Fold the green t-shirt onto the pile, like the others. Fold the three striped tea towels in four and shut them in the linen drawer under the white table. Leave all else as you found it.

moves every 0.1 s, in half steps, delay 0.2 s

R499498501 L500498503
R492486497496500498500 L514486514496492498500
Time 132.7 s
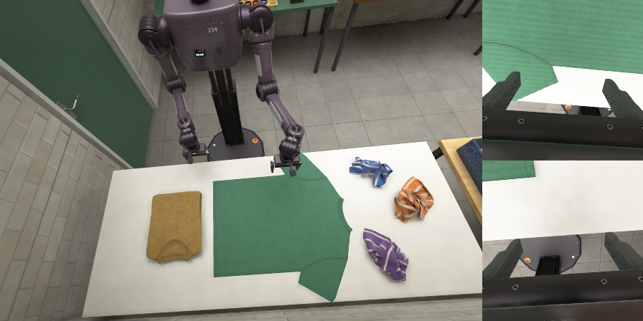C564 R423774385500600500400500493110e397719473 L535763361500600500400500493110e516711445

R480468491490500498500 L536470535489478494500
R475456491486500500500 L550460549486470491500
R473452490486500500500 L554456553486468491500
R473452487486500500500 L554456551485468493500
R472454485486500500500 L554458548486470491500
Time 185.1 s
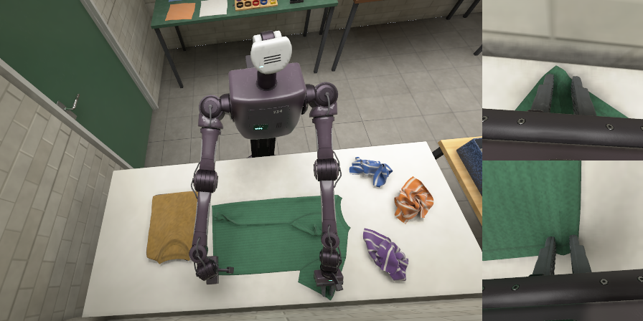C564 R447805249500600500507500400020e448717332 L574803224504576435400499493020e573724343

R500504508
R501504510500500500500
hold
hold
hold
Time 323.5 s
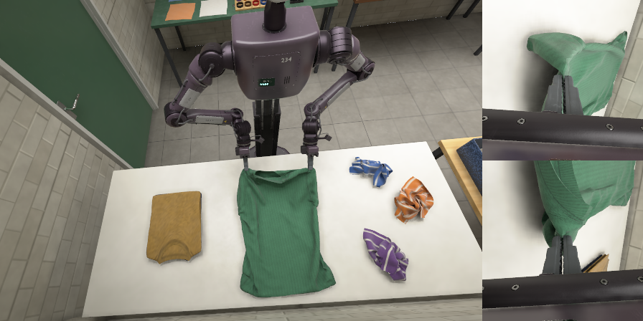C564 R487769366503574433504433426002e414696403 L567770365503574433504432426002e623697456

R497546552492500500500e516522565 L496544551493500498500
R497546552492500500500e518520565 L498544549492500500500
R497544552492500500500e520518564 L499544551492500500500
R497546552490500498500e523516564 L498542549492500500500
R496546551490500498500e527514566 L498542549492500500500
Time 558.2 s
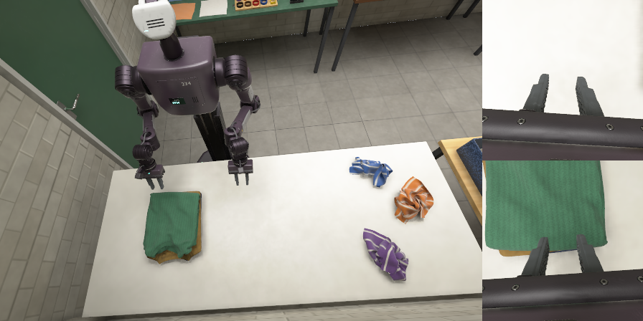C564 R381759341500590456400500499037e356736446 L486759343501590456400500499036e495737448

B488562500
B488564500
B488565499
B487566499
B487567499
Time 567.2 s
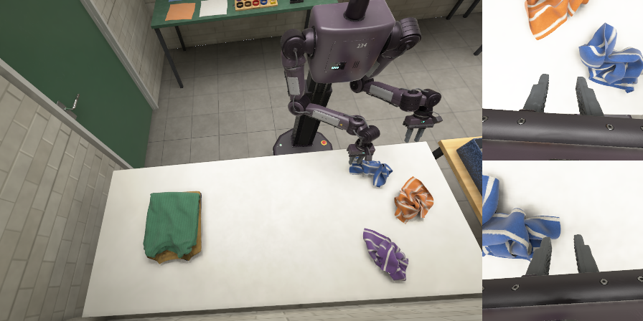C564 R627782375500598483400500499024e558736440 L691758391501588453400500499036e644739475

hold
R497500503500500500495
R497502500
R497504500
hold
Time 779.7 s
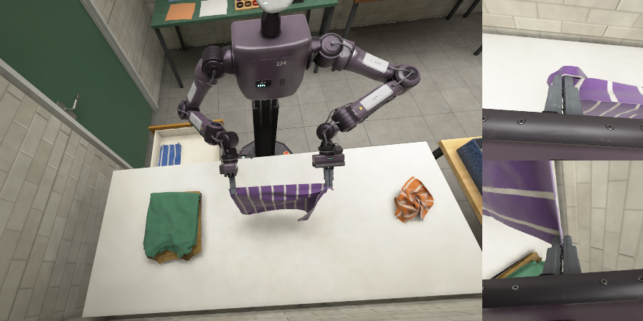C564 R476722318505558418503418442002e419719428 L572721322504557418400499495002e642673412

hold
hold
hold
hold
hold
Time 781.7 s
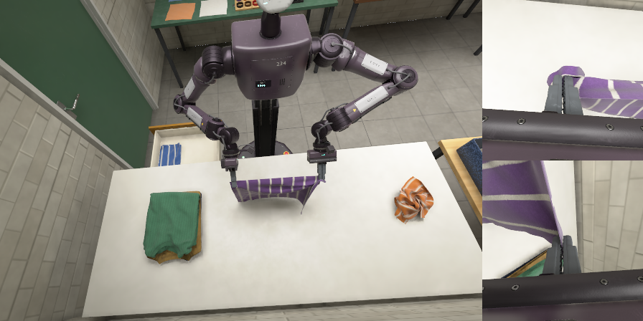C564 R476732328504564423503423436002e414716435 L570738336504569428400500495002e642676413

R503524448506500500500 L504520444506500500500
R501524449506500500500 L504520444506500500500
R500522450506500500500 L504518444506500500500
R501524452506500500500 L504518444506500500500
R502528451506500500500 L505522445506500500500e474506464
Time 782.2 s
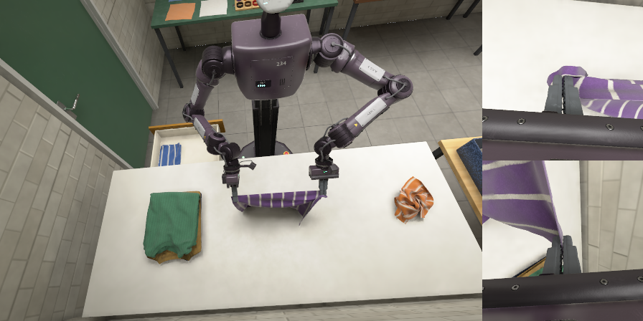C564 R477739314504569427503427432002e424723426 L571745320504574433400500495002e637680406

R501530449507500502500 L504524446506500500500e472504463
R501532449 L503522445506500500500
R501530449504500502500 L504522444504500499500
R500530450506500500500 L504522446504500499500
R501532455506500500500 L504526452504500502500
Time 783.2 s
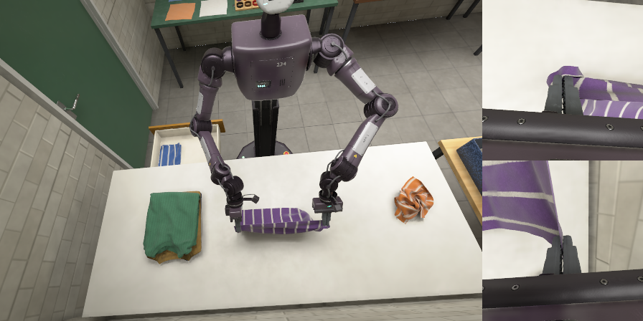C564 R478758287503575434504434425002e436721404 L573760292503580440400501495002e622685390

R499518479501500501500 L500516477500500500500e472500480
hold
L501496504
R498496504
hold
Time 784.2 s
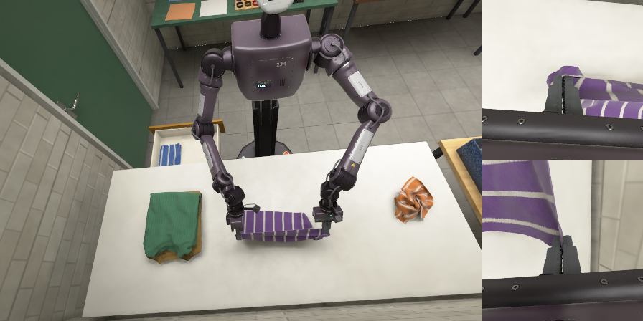C564 R479763280503576436504436424002e439719398 L573766285503581441400500495002e616687385

hold
hold
R497480520499500499500 L500480520501500516500
R496462540496500498500 L498460541501502530500
R499454551494500500500e487514535 L499452551501504535500
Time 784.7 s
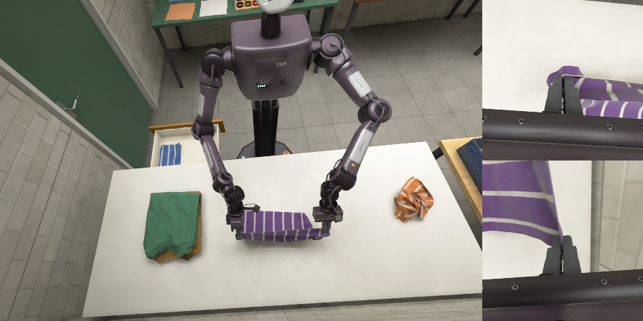C564 R478763281503576435504435424002e439719398 L573765286502581441400499495002e616687385

R497452552 L499452551499504537500
R496456548497500500500 L499452548499504537500
R496458542496500498500 L496452545502504537500
R496458542496500498500 L496452545502504537500
R495458544497500500500 L496454545501504535500
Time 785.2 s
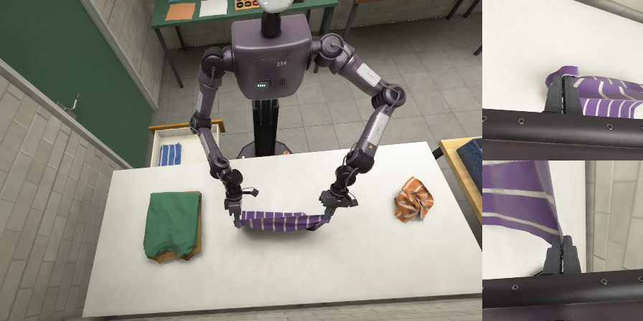C564 R478750294503573432504432427002e435723408 L572752298474577442406466498002e631684399

R496466540497500500500 L496462540505498534500
R498476530494500500500 L498470530512492533500
R497480523494500500500 L498476524516490531500
R495480521494500500500 L495478524516490531500
R497478523494500500500 L497476525515492530500e511490517
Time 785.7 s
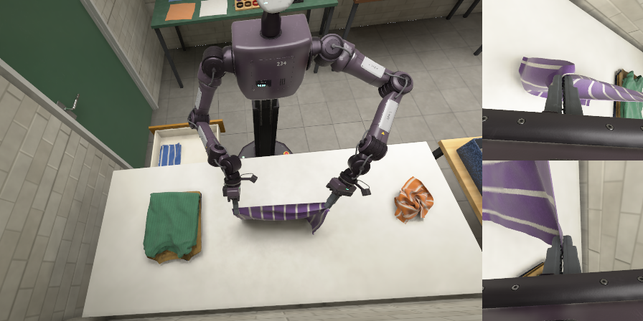C564 R478741303504570429503429430002e431724416 L572742308452568445421439492002e640681411

R498478524494500500500 L498476527515492530500e511488517
R497478525 L498474527515490530500
R497478525496500498500 L497476525515490530500
R498478524494500500500 L497476523515490530500
R497478523494500500500 L498476524515490530500
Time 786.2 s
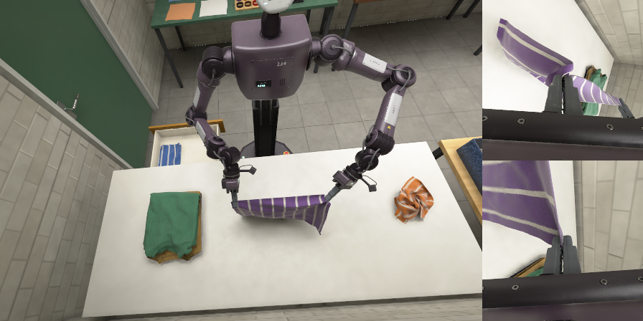C564 R477735309504567426503426433002e428724421 L571736314438560450444421475002e643678417

R497478523494500500500 L498476524515490530500
R497480525494500500500 L498476524515490530500
R497478525494500500500 L498474524514492529500
R497478525494500500500 L498474524515492530500
R497482525 L498480524519490529500
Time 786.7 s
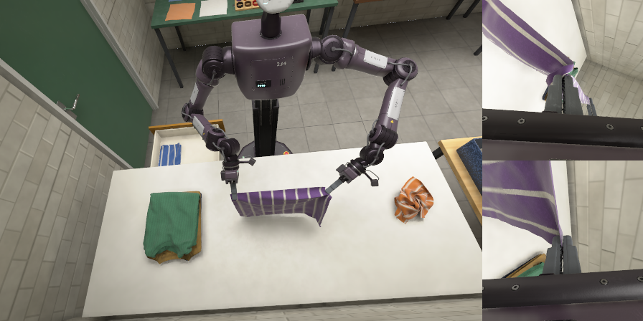C564 R477730315504563423503423437002e423722426 L571731320428550451468414460002e646676424

R498486524497500500500 L494484525519492526500
R497488520497500500500 L492486521515496522500e497526517
R497492517497500500500 L495490515512496516500e488556520
R498492516 L498494516512496513500e485558522
R498490516497500500500 L500490517511496514500e483556522
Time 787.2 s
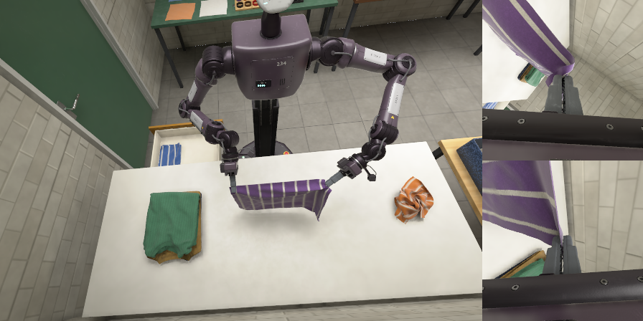C564 R476726322504561420503420440002e419720430 L570725326420538453494418443002e647677430

R498488521 L498488521515494522500e473574526
R497486525497500500500 L498484524519492526500e456594529
R497484528494500500500e476480512 L499482525522492526500e440604524
R497486525e476480512 L501484524519494523500e433594514
R497492514e487490504 L498492516511498514500e456556503
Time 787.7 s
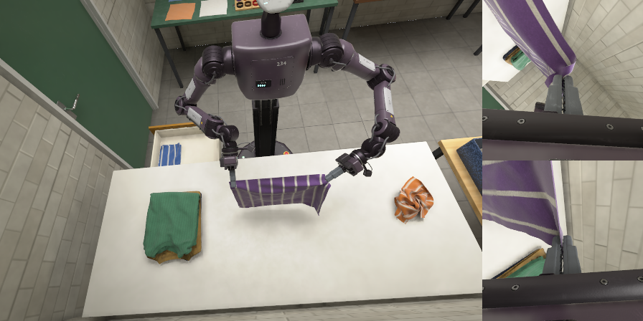C564 R476723326504559419503419441002e415717433 L570723331417530454511427433002e640696439

Re496496498 Le486516494
hold
L500496500
hold
hold
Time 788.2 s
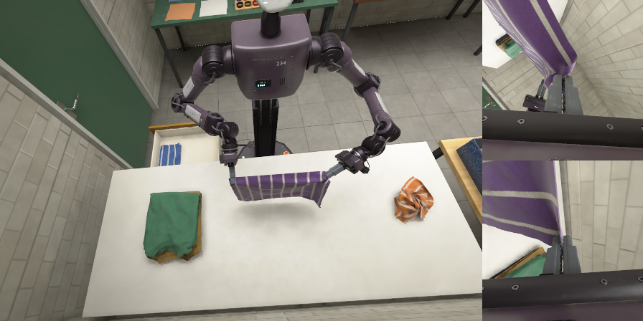C564 R476721329504558418503418442002e412714435 L570722334415525454520435427002e631709441

hold
R496498504
hold
R497500503 L500498503
hold
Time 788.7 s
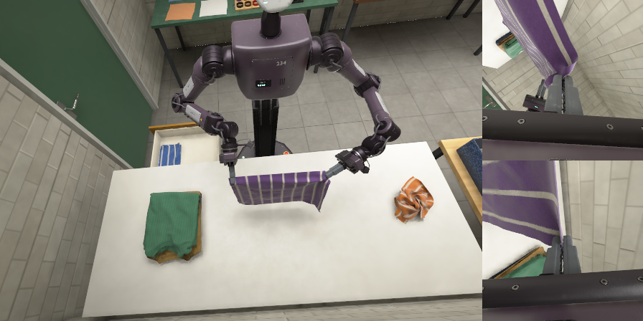C564 R476721329504558418503418442002e412714435 L570721334415525454520435427002e631709441

hold
R497498503
hold
hold
hold
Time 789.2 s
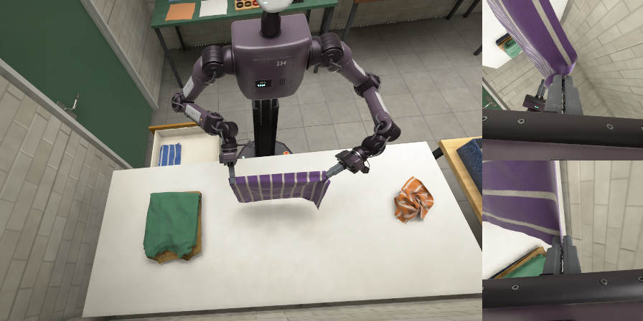C564 R476721329504558418503418442002e412714435 L570721334415525454520435427002e631709441

hold
hold
hold
hold
hold
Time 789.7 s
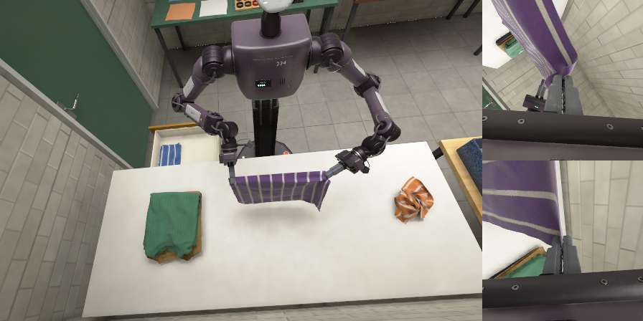C564 R476721329504558418503418442002e412715435 L570721334415525454520435427002e631709441

hold
hold
hold
hold
hold
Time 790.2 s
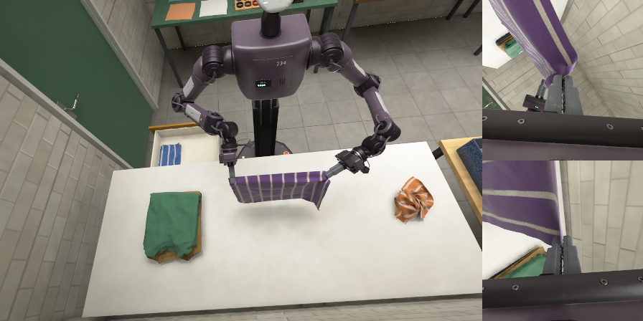C564 R476721329504558418503418442002e412714435 L570721334415525454520435427002e631709441

hold
R500518500503500500500 L498516507500498500500
R500536497506500500500 L498536513
R500542494507500499500 L498544513
R500540492508500500500 L497540508499498499500
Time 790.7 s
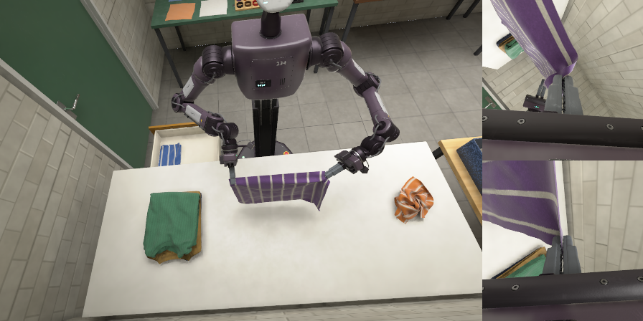C564 R476724329504559420503419441002e412714435 L570724335415525454520435427002e631709442

R502528476 L500530483499496499500
R502516459503498500500 L502518456499494499500
R501512449506498500500 L503514442497494497500
R501512449506500500500 L503514439497492497500
R502510451503500500500 L503512442497492497500
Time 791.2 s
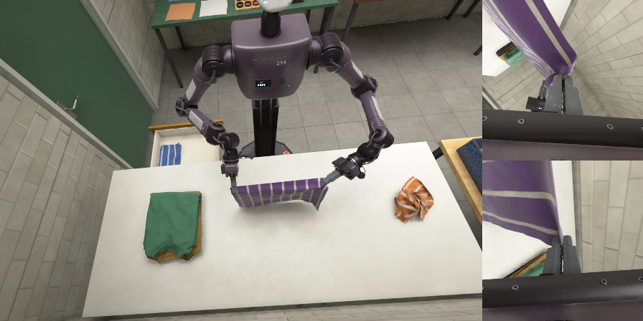C564 R476732323504563423503423437002e416718431 L570732331416525451522434428002e628711440

R502508453503500500500 L503512448496492496500
R501512455503500500500 L503514448493492493500
R501516452503500500500 L503516448493494490500
R501518452503500500500 L501518446493494487500
R501518452503500500500 L501518446492492486500
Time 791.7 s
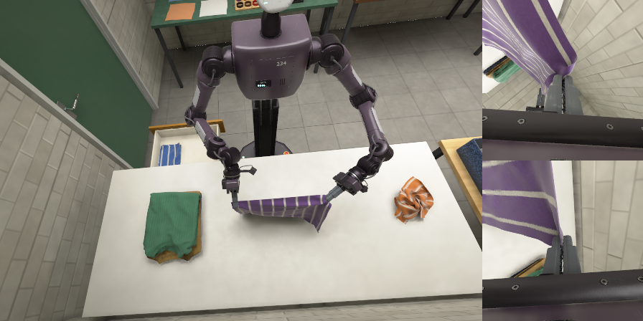C564 R477737307504567426503426433002e427723421 L571738313421527444523429433002e625713428

R501520452503500500500 L503518448493492487500
R501518452 L502518451493494487500
R502522459503500500500 L502520459490498484500
R499526467 L501524466489502483500
R501528472503500500500 L501526469489502480500
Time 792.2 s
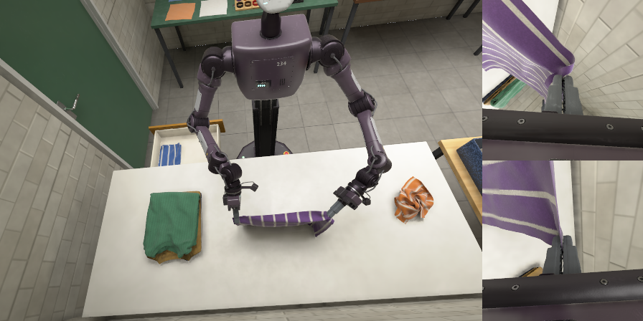C564 R478743292504569428503428431002e432722410 L572743297428532438517422439002e621713416

R501530472506500500500 L501526472489502480500
R502528470 L501526472490502481500
R499530470503500500500 L501526469489504480500
R499538470506500500500 L502536470488506476500
R501544472 L501546472486506471500
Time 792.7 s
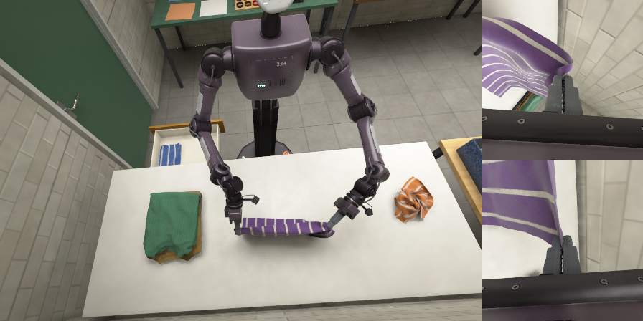C564 R479751283503572431503431428002e436720402 L573752288433539437500415447002e617710407

R501546475503500500500 L501550475485504467500
R500544477504500499500 L500546477485504470500
R499524487503500500500 L502526487490504481500
hold
hold
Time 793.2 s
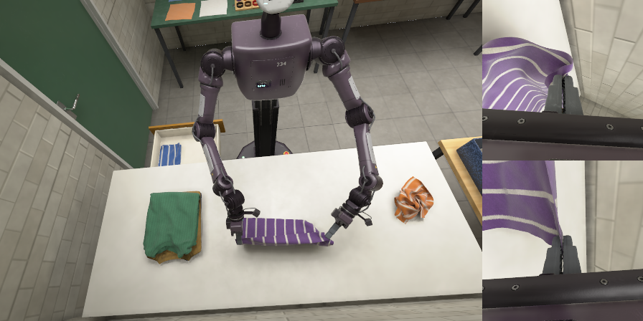C564 R479764275504575434503434425002e441718395 L573764280441547435475412459002e612707398

hold
L498498504
R499500501
R500500500
R501500499
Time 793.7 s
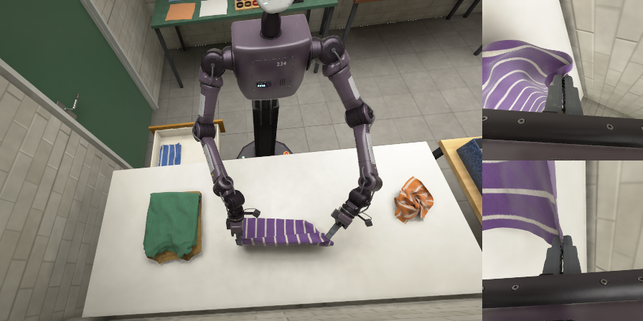C564 R479764275503575434503434425002e441717394 L573765280441548435474412460002e612707397

hold
hold
hold
hold
hold
R498476513499500499500 L498474513505496511500
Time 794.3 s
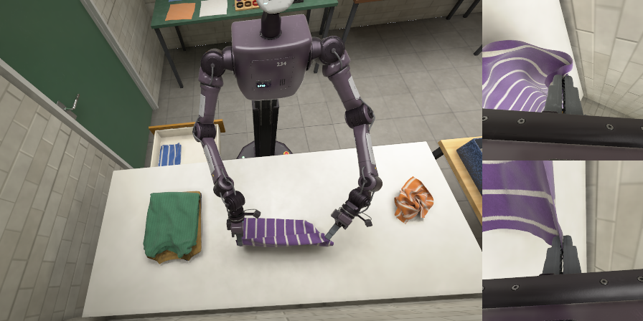C564 R479764274503575434503434425002e442717394 L573765280441548435474412460002e611707397

R497454523497500500500 L497452523512494524500
R495446527494498500500 L497444525515494530500
R497448525494500500500 L497446525515496530500e514496509
R497450523494500500500 L498446524515496530500
R497450520 L497446523515494530500
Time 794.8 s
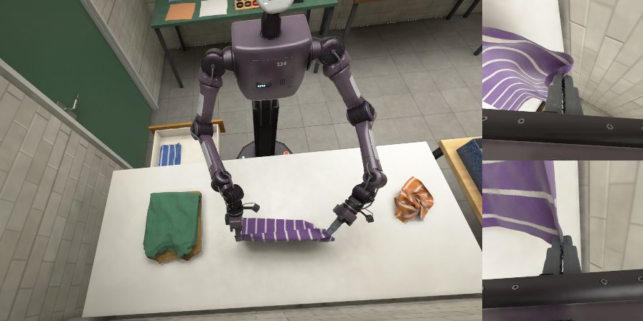C564 R479755279504573432503432427002e438718397 L573755283436543436491413451002e614708401

R497450523496500501500 L497446523515494530500
R498446524494500500500 L497444523515496530500
R497432528490500498500e495508515 L498430527514500526500
R497418531486500500500e493506518 L497418531512506521500
R498414532483500500500 L496412534511508520500
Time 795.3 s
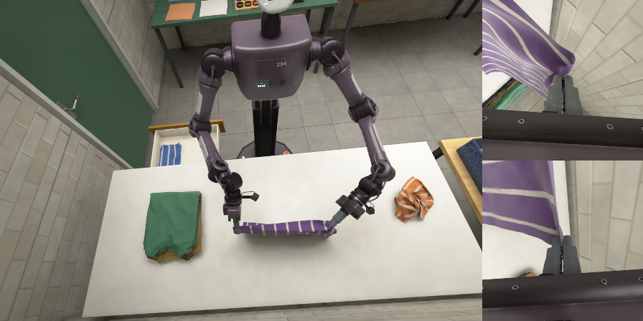C564 R478740285504569428503428431002e435720401 L572740289428533439517423438002e618709407

R498420530486500500500 L497418531510508519500
R497452517492500500500 L497452520505506511500
hold
hold
R499502501
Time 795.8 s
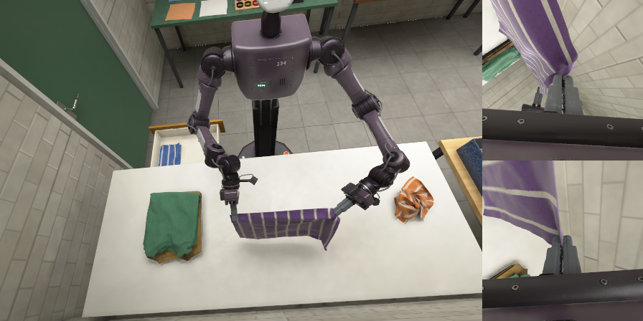C564 R478722291504561421503420440002e433721406 L572722296420526446524431431002e621707408

L500500503
L500498506
hold
hold
hold
